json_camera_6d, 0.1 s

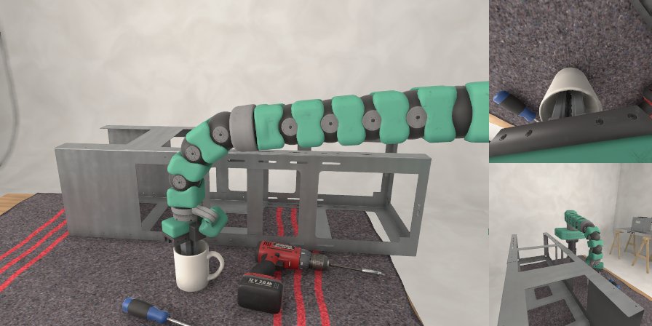R -125 233 851, 1 95 30, 72 -22 66, 6. Camera 1257, 0 -95 -30
{"arm": {"position": [-0.125, 0.233, 0.851], "rotation": [-0.694, -0.205, 0.690, 0.720, -0.216, 0.660], "gripper": 0.006}}

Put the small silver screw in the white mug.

{"arm": {"position": [-0.125, 0.247, 0.855], "rotation": [-0.695, -0.210, 0.688, 0.719, -0.216, 0.661], "gripper": 0.004}}
